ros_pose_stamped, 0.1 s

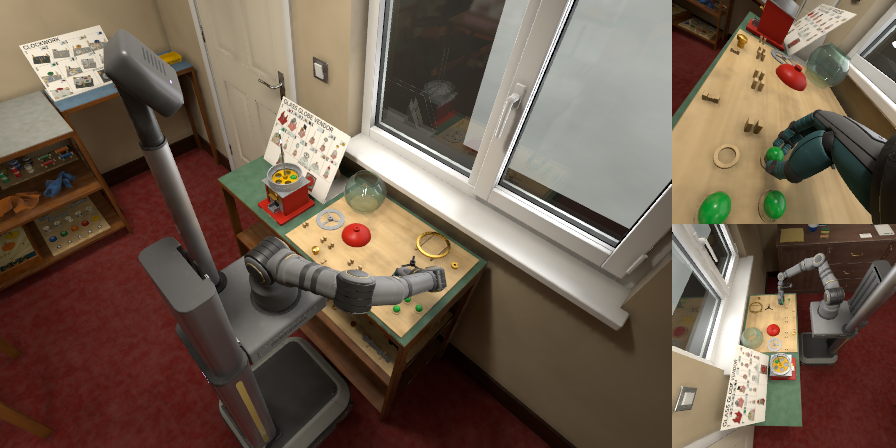R 405 -189 834, -18 10 -98, 50 87 0, 17, tips 13 22 104, 20 52 105, 6 52 105. Base. Camera -232 -569 1920, 46 49 -74, 73 -68 0
pose: {position: {x: 0.4053, y: -0.1891, z: 0.8338}, orientation: {x: -0.257, y: -0.961, z: -0.025, w: 0.098}}
gripper: {position: 0.0174}
thumb: {thumb_x: 0.0130, thumb_y: 0.0219, thumb_z: 0.1042}
index: {index_x: 0.0198, index_y: 0.0522, index_z: 0.1053}
middle: {middle_x: 0.0056, middle_y: 0.0517, middle_z: 0.1053}
base: {forward: 0.0000, left: 0.0000, turn_left: 0.000}

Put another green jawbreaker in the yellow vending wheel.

pose: {position: {x: 0.4050, y: -0.1893, z: 0.8515}, orientation: {x: -0.257, y: -0.961, z: -0.026, w: 0.099}}
gripper: {position: 0.0026}
thumb: {thumb_x: 0.0136, thumb_y: 0.0282, thumb_z: 0.1028}
index: {index_x: 0.0191, index_y: 0.0489, index_z: 0.1043}
middle: {middle_x: 0.0055, middle_y: 0.0478, middle_z: 0.1043}
